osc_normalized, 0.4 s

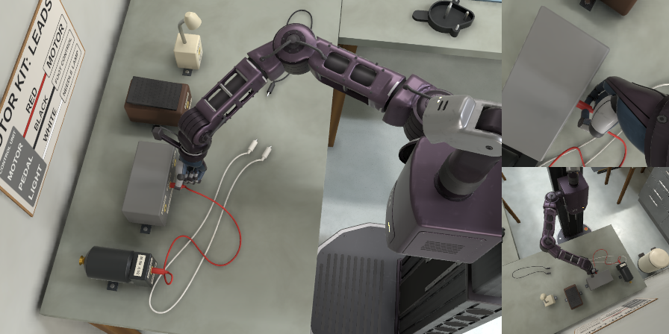R 587 -50 860, 24 79 -56, -2 -57 -82, 0, tips 12 31 89, 15 50 91, 5 38 53, -8 36 47, -18 35 43. Base. Camera 312 412 2079, 8 -41 -91, -99 -15 -3

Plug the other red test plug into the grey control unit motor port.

[-0.045, -0.009, -0.014, 0.000, 0.000, 0.000, 1.00, 0.000, 0.000, 0.000, 0.000, 0.000, 0.000, 0.000, 0.000, 0.000, 0.000, 0.000, 0.000, 0.000, 0.000, 0.000, 0.000, 0.000, 0.000]
